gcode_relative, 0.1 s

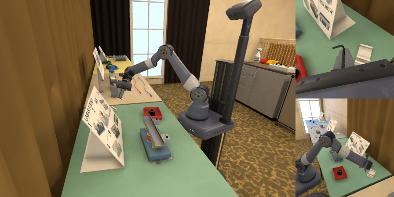R 520 -336 125, 59 47 -66, 71 -69 14, 5. Base. Camera 900 779 586, -45 -81 -38, -88 48 2

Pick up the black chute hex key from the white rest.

G91 G1 X-13.1 Y7.7 Z6.8 A-3.0 B-4.8 C1.6 S0.2
